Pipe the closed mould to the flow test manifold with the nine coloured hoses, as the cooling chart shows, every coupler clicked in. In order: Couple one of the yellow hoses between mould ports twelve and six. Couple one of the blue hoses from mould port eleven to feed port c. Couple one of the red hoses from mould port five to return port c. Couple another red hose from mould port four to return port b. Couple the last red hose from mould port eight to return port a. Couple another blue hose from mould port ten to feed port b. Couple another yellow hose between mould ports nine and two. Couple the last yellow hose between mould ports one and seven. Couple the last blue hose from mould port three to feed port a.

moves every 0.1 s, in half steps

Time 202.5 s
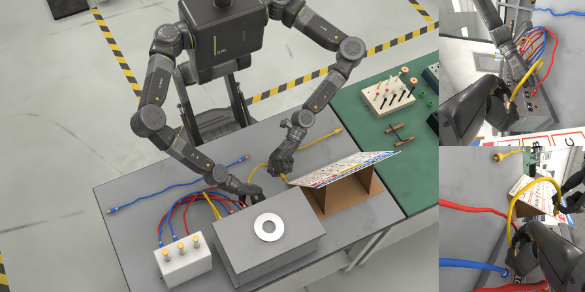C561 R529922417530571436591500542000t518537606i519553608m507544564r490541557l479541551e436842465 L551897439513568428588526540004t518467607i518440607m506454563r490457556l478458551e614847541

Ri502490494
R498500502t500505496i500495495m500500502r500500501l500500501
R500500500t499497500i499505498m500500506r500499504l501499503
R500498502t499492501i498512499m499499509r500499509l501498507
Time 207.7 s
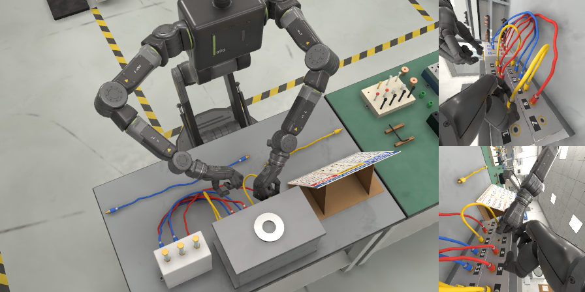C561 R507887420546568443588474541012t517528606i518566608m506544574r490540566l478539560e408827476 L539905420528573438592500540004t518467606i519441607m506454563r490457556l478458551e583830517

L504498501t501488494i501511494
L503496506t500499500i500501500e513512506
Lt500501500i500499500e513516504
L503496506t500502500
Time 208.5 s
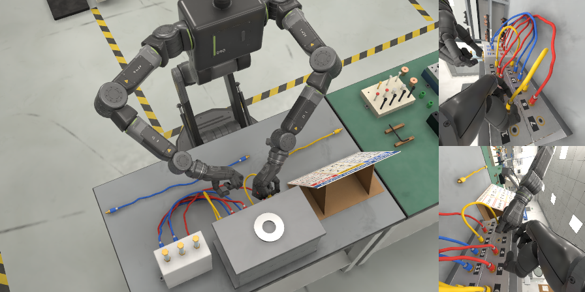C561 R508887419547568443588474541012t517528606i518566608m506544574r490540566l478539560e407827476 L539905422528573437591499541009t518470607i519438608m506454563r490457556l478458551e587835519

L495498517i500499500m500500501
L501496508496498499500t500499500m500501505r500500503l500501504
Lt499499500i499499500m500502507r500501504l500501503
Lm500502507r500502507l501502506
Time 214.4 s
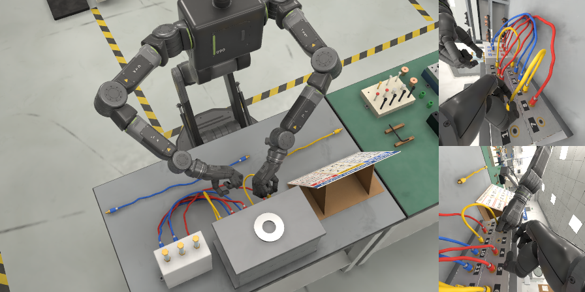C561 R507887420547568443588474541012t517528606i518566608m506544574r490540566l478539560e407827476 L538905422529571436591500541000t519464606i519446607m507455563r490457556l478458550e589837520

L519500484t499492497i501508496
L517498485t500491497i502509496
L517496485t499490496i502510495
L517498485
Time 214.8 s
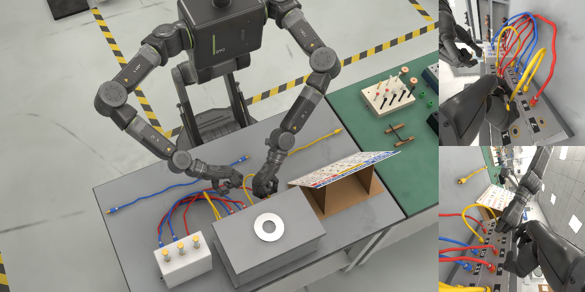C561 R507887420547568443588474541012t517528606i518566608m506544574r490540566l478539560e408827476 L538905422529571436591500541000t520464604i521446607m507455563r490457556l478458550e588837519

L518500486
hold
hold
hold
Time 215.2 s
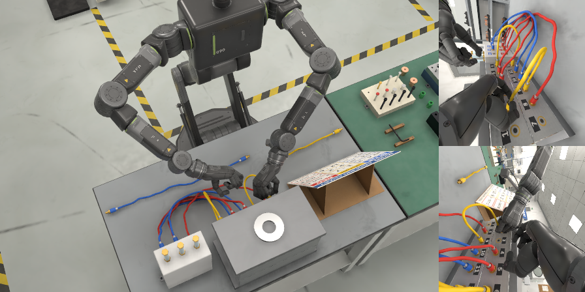C561 R507887420547568443587474541012t517528606i518566608m506544574r490540566l478539560e408827476 L539905421529571436591500541000t520464605i520446607m507455563r490457556l478458550e588837519

L509496496
L504494501
L499496506
L498496513
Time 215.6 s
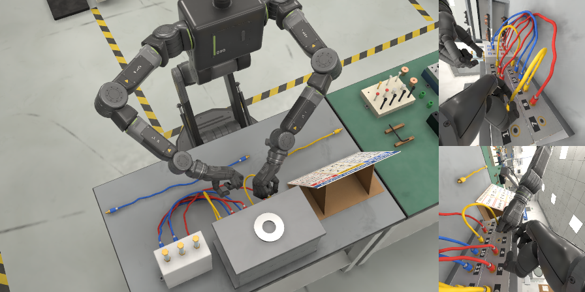C561 R508887419546568443588474541012t517528606i518566608m506544574r490540566l478539560e408827476 L539905421529571436591500541000t519464605i519446607m507455563r490457556l478458550e589838519

L498496511
Lt499491496i501509495
Lt499492497i501508496
Lt499495498i501506497
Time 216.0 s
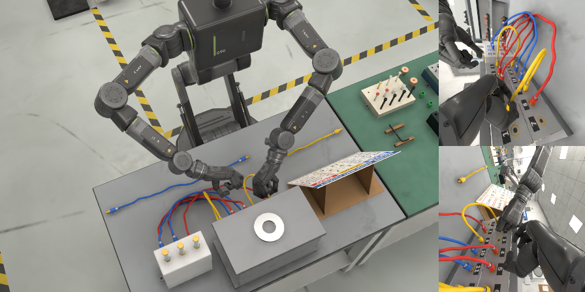C561 R508887419547568443588474541012t517528606i518566608m506544574r490540566l478539560e407827476 L539905422530571436591500542000t519464607i519446609m507455563r490457556l478458550e590838520

Lt499494497
Lt499495497i501505497m500500501l500500501
L500498502t499500498i500498498m500501505r500501502l501501503
L502496502t499506500i499491499m500502508r500501505l501503507
L500494502t499508501i499489499m500501506r500502506l501502508
L498482511t499509502i499490500m500500504
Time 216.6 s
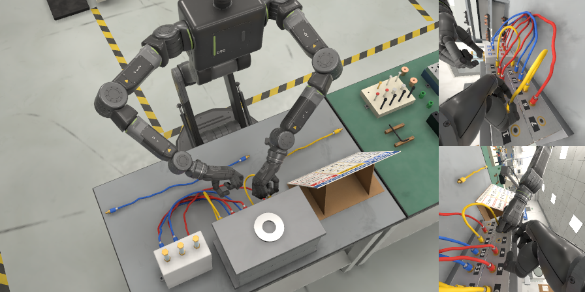C561 R508887420546568443588474541012t517528606i518566608m506544574r490540566l478539560e407827476 L539904422529571436591500541006t518468606i518439607m507457569r490458560l479461556e589838520

L494468523t499504500i499495500m499499505l500501502
L501458540500494500500r500500502l500500501
L517456558500486500500t500499499r500500502
R508500513500504500500 L541468568500476500500m500500501r500500502
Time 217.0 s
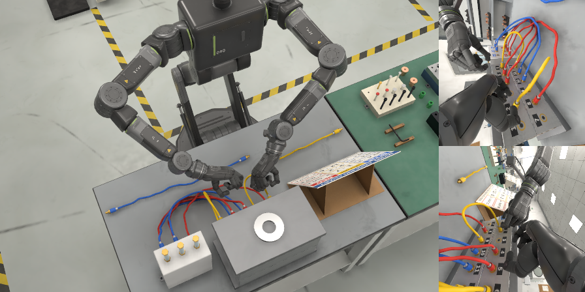C561 R507887419547568443588474541012t517528606i518566608m506544574r490540566l478539560e407827476 L538899427531571437590500544013t517473607i517433607m506456574r490459563l478461559e596836524

R522504529502510498500 L562486572500468500500i500501500r500500502
R533510545504518497500 L577504575500464500500e560524550
R538514552505528495500 L583512574500464500500e554520549
R539514556505534493500 L583514572500464500500r500501501e550518550
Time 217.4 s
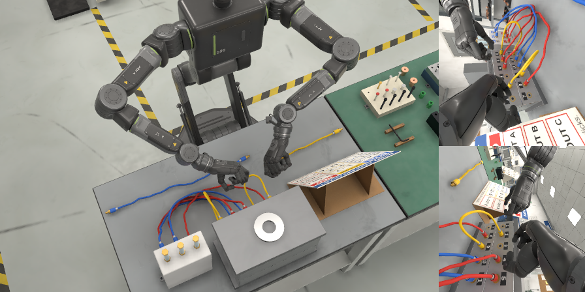C561 R513889426541569440591472530012t517528606i518566608m506544574r490540566l478539560e407831476 L553897444545571446577500564012t517472606i517434608m506456574r490459565l478461560e608840534

R537516556505536493500 L583516572500464500500e546518550
R539512554505536493500 L581514572500464500500e542516551
R541512555503536493500 L583514572502464500500e541516553
R543514555503538493500 L585516572502464500500e536512552
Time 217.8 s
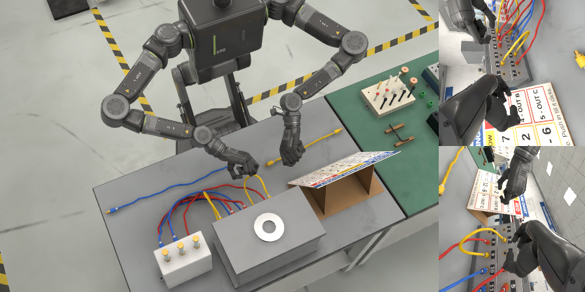C561 R520893437528570434594467505012t517528606i518566608m506544574r490540566l478539560e409845475 L570900458557571458559501581012t517472606i517434607m506456574r490460566l478461560e617843544

R543514555501538496500 L585516572502464498500e534510553
R543514555500538498500 L583514572500464498500e533512555
R543514555500536500500 L583514572500464500500e528508554
R542516553500536502500 L583514572502464500500
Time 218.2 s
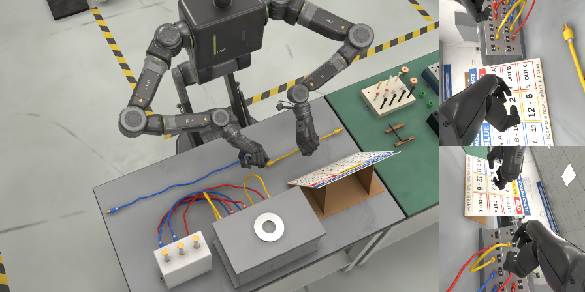C561 R528896447512570430592465481012t517528607i518566608m506544574r490540566l478539560e423855470 L587903473565571473537501593012t517472606i517434607m506456574r490460566l478461560e624845556

R541514553501538504500 L582512570502464498500
R541514553501538508500 L582514570502464500500
R541514553502538510500 L583514572500464500500
R540516551504536511500 L582514570500464500500e519500559
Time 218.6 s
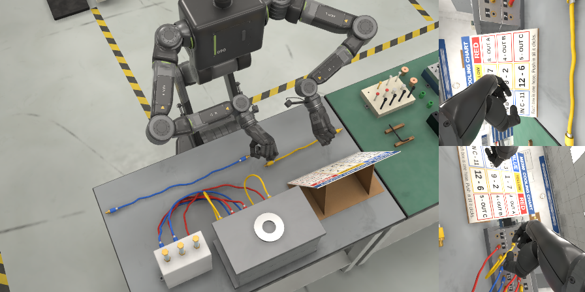C561 R535900458492571430585469458012t517528607i518566608m506544574r490540566l478539560e446865469 L604906488569571490514500599012t517472606i517434607m506456574r490460566l478461560e628847568

R538516550504536511500 L582514570500464498500e514498554
R535520546507536513500 L582512570502464498500e512496555
R532526543507534515500 L580512570502464500500e511498559
R527534536509532515500 L580512568500466500500e509496557
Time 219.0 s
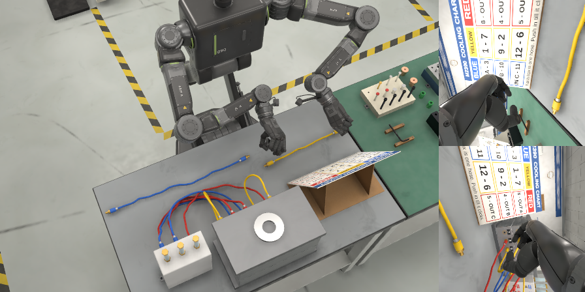C561 R542904467469572438575478437012t517528607i518566608m506544574r490540566l478539560e469871475 L621910502570571508489500599012t517472606i517434607m506456574r490460566l478461560e631846580

R524544528509532515500e584508533 L577512565500466498500
R516552519511532514500e579480522 L570510560500468498500
R510550508511532514500e570468517 L563508553500472500500
R502552502513532514500e553488523 L554508547502476500500
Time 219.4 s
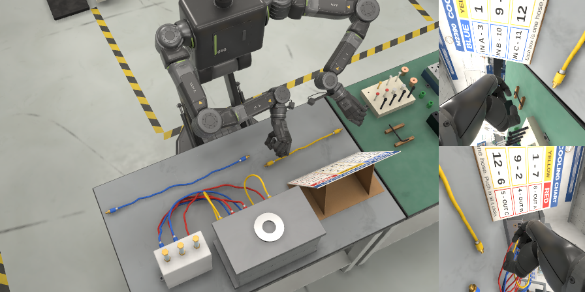C561 R545914472449572452560490421012t517528606i518566608m506544574r490540566l478539560e485870480 L635912515567571523468500595012t517472606i517434607m506456574r490460566l478461560e632846590

R502550498514530512500e540508529 L546508540502480500500
R500544498512522508500 L535508532500486500500
R500536500505514503500 L527510525500490500500
R498524500 L515506517
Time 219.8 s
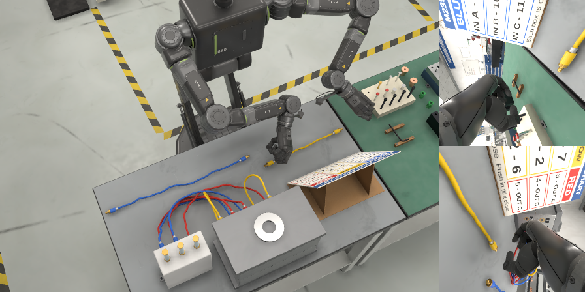C561 R546923472438571467547500412012t517528606i518566608m506544574r490540566l478539560e490872485 L643915522563571530457500590012t517472606i517434607m506456574r490460566l478461560e632845595

R498512500500502500500 L505502507500498498500
L500498502
hold
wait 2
R496496501 L496498501
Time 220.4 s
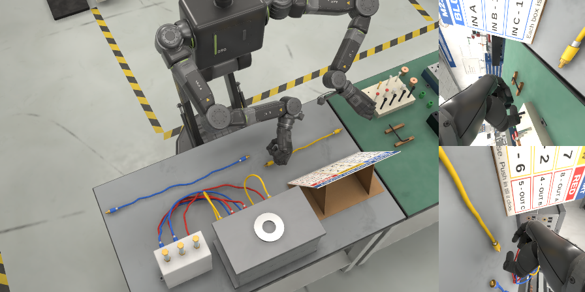C561 R546925472437571467546500411012t517528606i518566608m506544574r490540566l478539560e491873486 L645915523564571531457500590012t517472606i517434607m506456574r490460566l478461560e632845595

L494496499
R496498499
hold
hold
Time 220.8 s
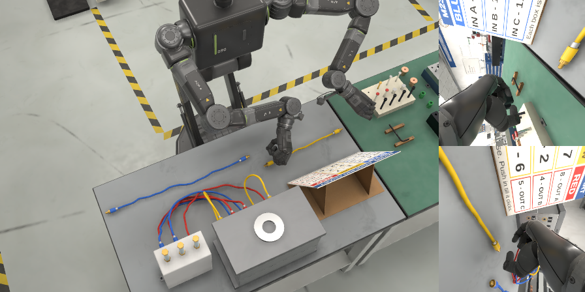C561 R545925472437571467546500411012t517528606i518566608m506544574r490540566l478539560e490873486 L644915523564571531457500590012t517472606i517434607m506456574r490460566l478461560e632845595

hold
R496518503e498518509
R494538503e495536519
R494548503e493546526 L496498501
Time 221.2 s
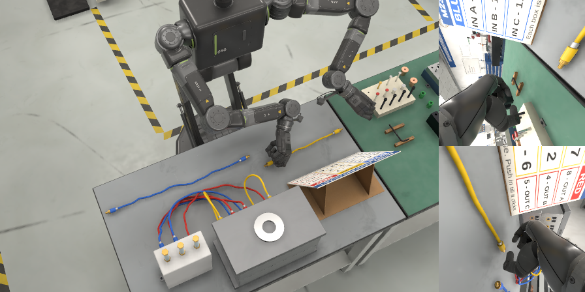C561 R545930472437571467546500411012t517528606i518566608m506544574r490540566l478539560e490877487 L644915523564571531457500590012t517472606i517434607m506456574r490460566l478461560e632845595

R496542501e493542526
R496534501
R498524500
R498512502
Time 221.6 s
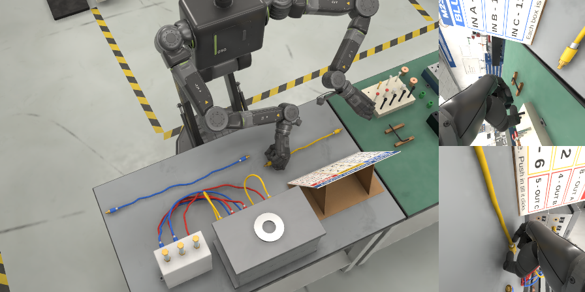C561 R545936472437571467546500411012t517528606i518566608m506544574r490540566l478539560e489883491 L644915523564571531457500590012t517472606i517434607m506456574r490460566l478461560e632845595

hold
hold
R498498500t500504500i500495500
hold
Ri501495500
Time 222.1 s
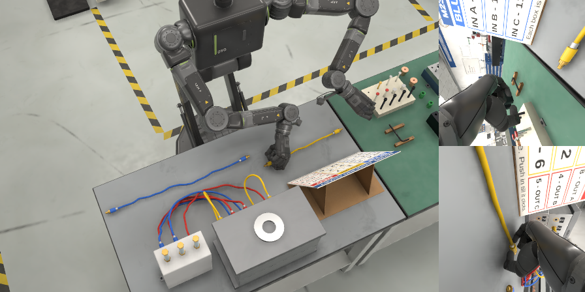C561 R545937472437571467546500411008t517530606i518563608m506544574r490540566l478539560e489883491 L644915523564571531457500590012t517472606i517434607m506456574r490460566l478461560e632845595

R496498501t501503500i501495500
Ri501495500
Ri500497500
Rt500502498i500496497m500500499r500500499l501500499
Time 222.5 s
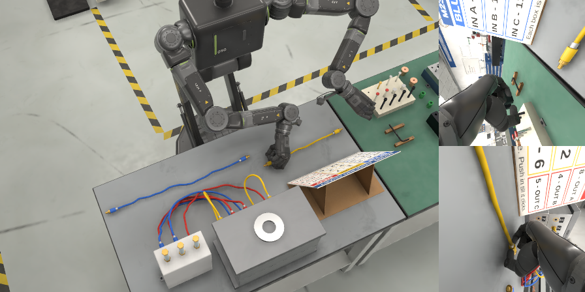C561 R545936472438571467546500411005t518532607i518560609m506544574r490540566l478539560e489883491 L644915523564571531457500590012t517472606i517434607m506456574r490460566l478461560e632845595

Rt501508495i502491494m500500497r500500497l500500497
Rt501510494i502489493l501500497
Rt500505497i501494496m500500497r500500497
Rt500504498i501495497m500500497r500500497l501501498
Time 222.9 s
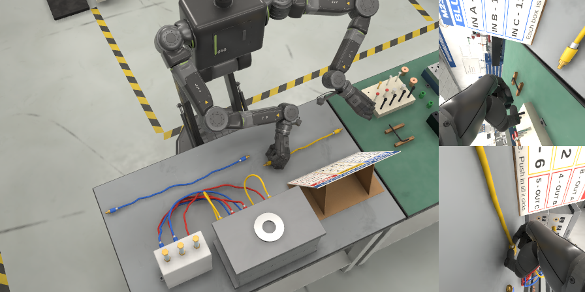C561 R545936472437571467546500411004t518533606i518559608m506544571r490540563l479540557e489883491 L644915523564571531457500590012t517472606i517434607m506456574r490460566l478461560e632845595

Rt500503498m500500497l501500498
Rm500500497r500500497l500500498
R498492500500496500500m500500497r500500497l500500498
R498482502500492500500
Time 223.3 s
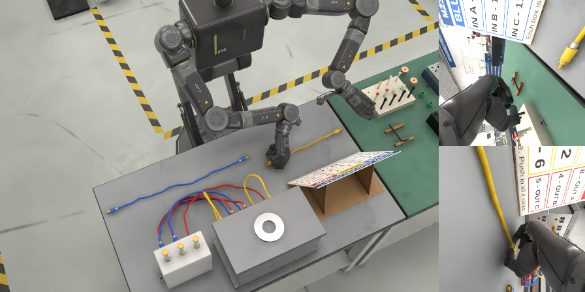C561 R545936472438571467547500412004t518533606i519560608m506544568r490540560l479540554e489883491 L644915523564571531457500590012t517472606i517434607m506456574r490460566l478461560e632845595

R499476504500484500500m500500497r500501497l500501498
R501478506500476500500e477502488
R501482506500472500500m500500497l500501498e473508489 L494488499
R503486507500470500500 L489472496
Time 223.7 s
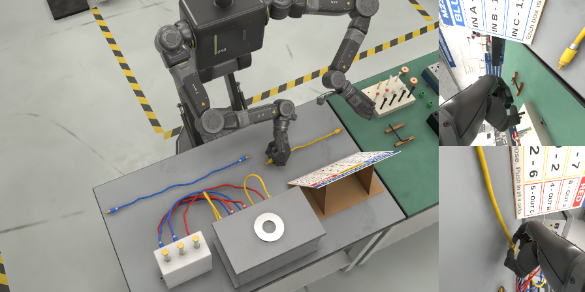C561 R545932473443571458559500419004t518533606i519560608m506544565r490541557l478541552e484883488 L644915523564571531457500590012t517472606i517434607m506456574r490460566l478461560e632845595

R505486505500470500500m500501498r500501499l500501499 L473470487
R509486504500468500500 L451488477500498500500
R507488505500470500500 L431512468
R509490506500470500500r500502499 L427526467500498500500
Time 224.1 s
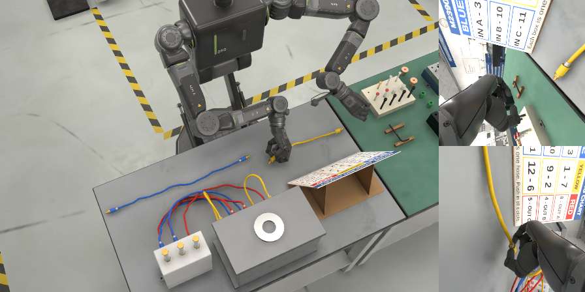C561 R548930474453571447575500434004t518533606i519560608m506545563r490542556l478542551e480881484 L636913519563571531456500590012t517472606i517434607m506456574r490460566l478461560e632847588

R509492504500470500500 L431530468500498500500
R509492506500470500500 L438532473e482526428
R507492507500470500500 L447530477500498500500
R509492506502470498500 L456528482
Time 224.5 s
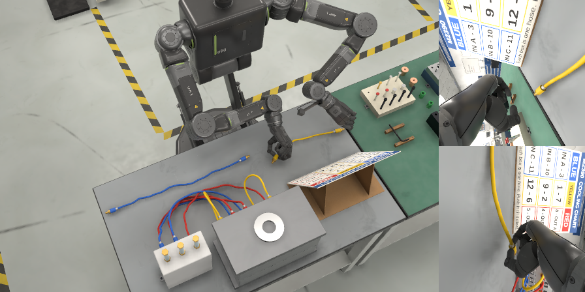C561 R550929474463570439586500448004t518533606i519560608m506545563r490543556l478542551e476878481 L624919514563571532455500589012t517472606i517434607m506456574r490460566l478461560e629852574

R511492504502476498500 L469528487500498500500
R515492505500486500500 L482528493
R513492506500494500500 L491520498
R507494503500498500500
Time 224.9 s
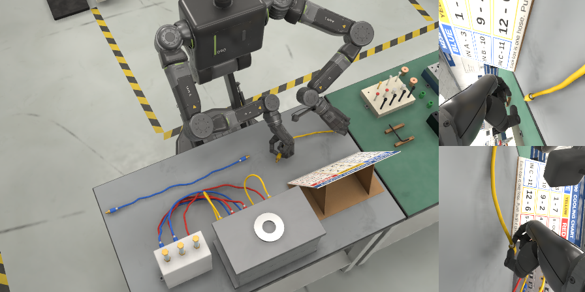C561 R554928475473571435592500461004t518533606i519560608m506545563r490543556l478542551e476877480 L619925511563571533454500589012t517472606i517434607m506456574r490460566l478461560e627857570

hold
hold
hold
L498498500
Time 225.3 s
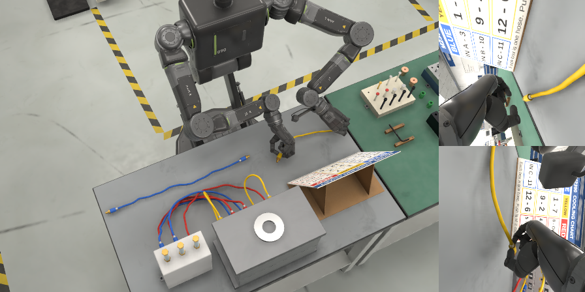C561 R554927475473571435592500462004t518533606i519560608m506545563r490543556l478542551e475877480 L619925511563571532454500589012t517472606i517434607m506456574r490460566l478461560e627857569

L498500500500502500500
L494510501500514500500
R498498502 L490520502500528498500
L490528502500538498500
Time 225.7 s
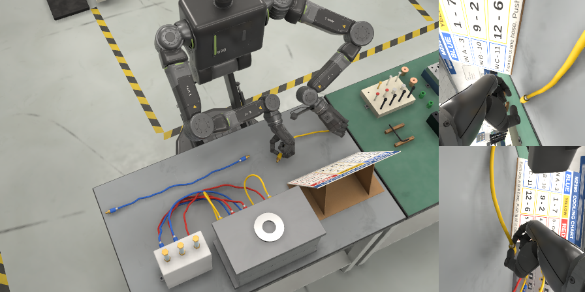C561 R554928475473571435592500462004t518533606i519560608m506545563r490543556l478542551e475877480 L618928511566571524465500594012t517472606i517434607m506456574r490460566l478461560e627857571

L491530504500540500500
L493530503500538500500e510492531
L495528505500534500500
L496524503500522500500
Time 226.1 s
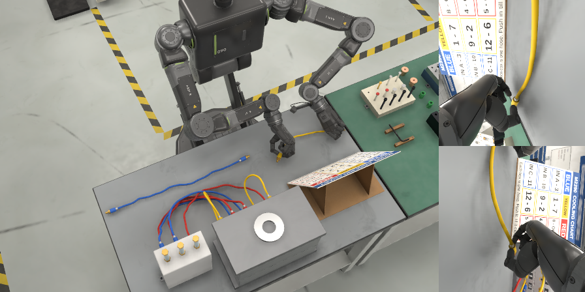C561 R554928475473571435592500462004t518533606i519560608m506545563r490543556l478542551e476877480 L618934511571570508490500599012t517472606i517434607m506456574r490460566l478461560e629856577

L498522502500510500500
L498512500
hold
hold
L498498502t501495500i501505500
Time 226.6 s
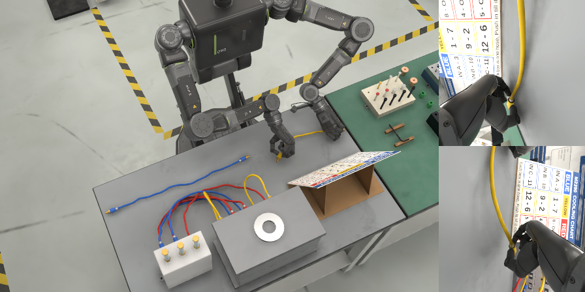C561 R554928475473571435592500462004t518533606i519560608m506545563r490543556l478542551e475877480 L618937511571570506492500600012t517472606i517434607m506456574r490460566l478461560e629857578

hold
R498498500 L498496500
Li500505500
hold
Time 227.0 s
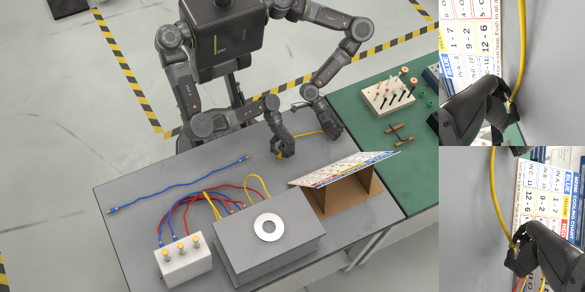C561 R554928475473571435592500462004t518533606i519560608m506545563r490543556l478542551e475877480 L618936511571571506492500600005t518467606i518439608m506456574r490460566l478461560e629857578

Lt500503500i499500500
Lt501497498i501504498m500500499r500500499l501500499
Lt501491495i502508495m500500497r500500497l501500497
Lt501490495i502510494
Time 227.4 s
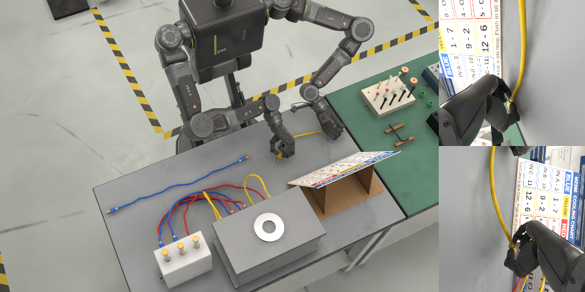C561 R554928475473571435592500462004t518533606i519560608m506545563r490543556l478542551e475877480 L618936511571571506492500600004t518467606i518440607m506457573r490460565l479461558e629857578

Lt500495498i501506497m500500497r500500497
Lt500497499i500504498m500500497r500500497l501500498
Lm500500497l501500498
Rt499502499i501494497 Lm500500497r500500497l500500498
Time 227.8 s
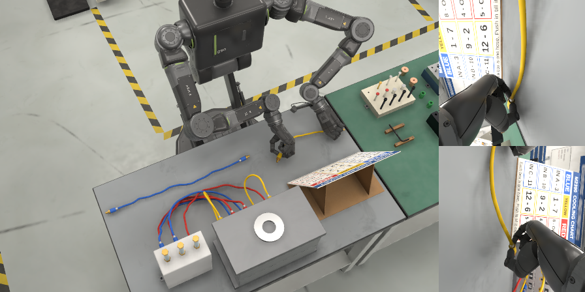C561 R554928475473571435592500462004t518533606i519560608m506545563r490543556l478542551e475877480 L618936511571571506492500600003t518467606i518440607m506456569r490460561l479461555e629857578

R498488500500498498500 L494486499t500495498i501507497m500500497r500500497l500500498
R498470500498496498500e498482488 L487464494
R496450499495492495500e492472481 L472448479500504500500m500500497r500499497l500499498
R491440498488488490500e481470477 L452446460500510500500
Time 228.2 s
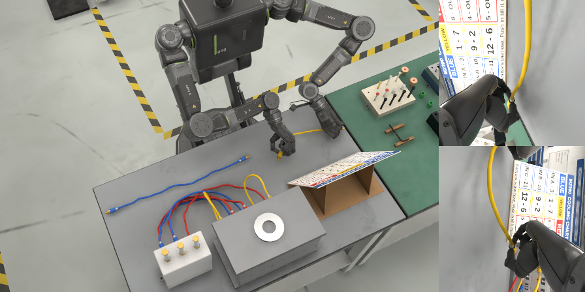C561 R554923475476570433593498464004t518533606i519560608m506545563r490543556l478542551e475874478 L616931509571571505493500600003t518467606i518440608m506456566r490460559l479460553e629855577

R484436491481484485500e465470474 L435458445500520500500
R476436480478480482500e450468471 L424472433500530500500m500499498r500499499l500499499
R469442465480480481500e433466468 L419482426500538500500
R461452452482480481500t499503498i501493496e417466471 L416486422500540500500
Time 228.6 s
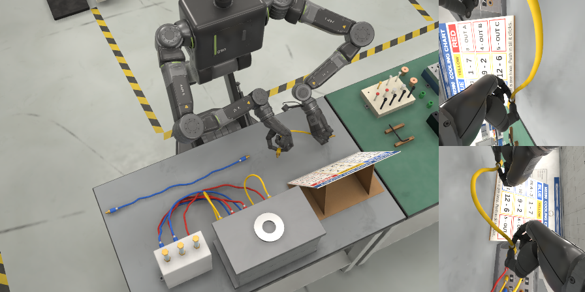C561 R551910471493563422596483478004t517533606i519560608m506545563r490543556l478542551e465868472 L602925496570571492511500599004t518467606i518440608m506456563r490459557l478459552e627855567

R452460442484480481500i501494497e400464474 L416486422500542500500t500493497i501508496r499498499l500499499
R447464435486478480500e385462481 L419488424500542500500t501492496i502510495
R444466431491474483500t500503498i501493496e376458491 L419490426500540500500t501490495i502511494
R442464431495472487500t500502499i501494497e374450499 L419488426498540500500t501489494i502512493
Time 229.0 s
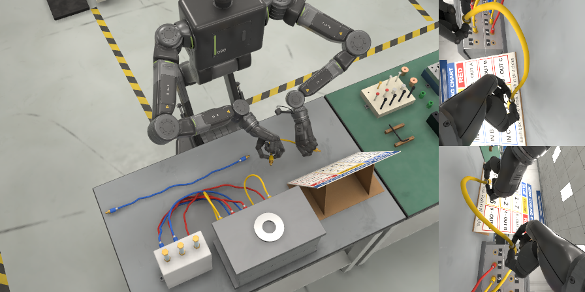C561 R542903458513555417595470495004t517533606i518560608m506545563r490543556l478542551e443860468 L586923479566571473539499592004t518467606i518441608m506455563r490457556l478458551e622853555

R442464429500472490500t500503498i501493496 L419488424498540500500t501487494i503513493
R444466427503470493500t500505497i501492495 L421488423500542502500t501487493i503514492e467484445
R446466427506470499500t501506497i502491495 L421488423500542502500e465480445
R448466428509468504500t500507496i502489494 L421488425500542500500e461480444
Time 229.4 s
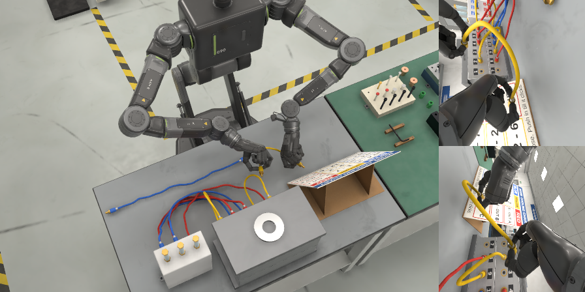C561 R532896443531555422593465513004t517533606i518560608m506545563r490543556l478542551e420849470 L569921462555571456563499578003t518467606i521441608m506455563r490457556l478458551e615851544

R451468436512468508500t501509495i503488493 L423490427498540500500e457482445
R454470439512470510500t501510494i503487492 L428488428498538502500e458482451
R459478447510472510500 L435490433500536502500e454482452
R464488450508476511500t501512495i499486492 L442492438500532502500e453484454
